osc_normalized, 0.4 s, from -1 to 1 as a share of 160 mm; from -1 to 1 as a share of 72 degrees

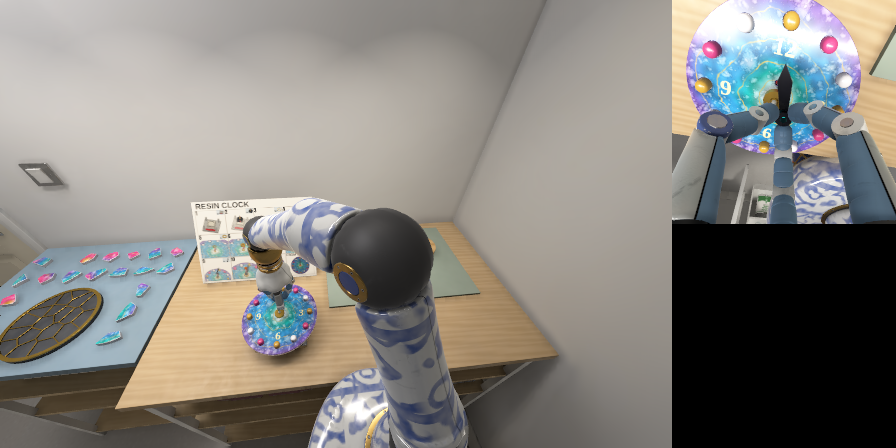R 395 264 135, 0 0 -100, -30 -95 0, 12, tips 0 -14 146, 12 6 146, -13 6 146. Base. Camera 25 143 704, 77 -8 -64, -10 -99 0

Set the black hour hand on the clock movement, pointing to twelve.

[-0.063, 0.047, -0.064, 0.000, -0.001, -0.120, 1.00, 0.000, 0.000, 0.000, 0.011, 0.003, 0.004, -0.006, 0.009, 0.004, 0.000, 0.000, 0.000]
